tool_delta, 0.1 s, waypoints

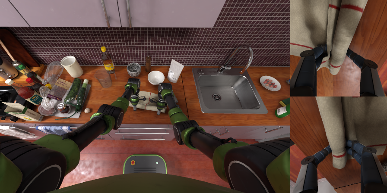R 115 928 408, 1 100 6, 26 -6 96, 26, tips 0 -21 145, 12 21 147, -12 23 147. L -76 927 445, 1 100 7, -4 7 -100, 29, tips 0 24 145, 12 -23 147, -12 -22 146. Base. Head 0 60. Camera 1828, 0 87 49, 100 0 0

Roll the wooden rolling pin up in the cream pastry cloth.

R499496499500500497485t500514495i500489497m500487496 L500509499500500501486t500487496i500513496m500509497 B500500500 E500500
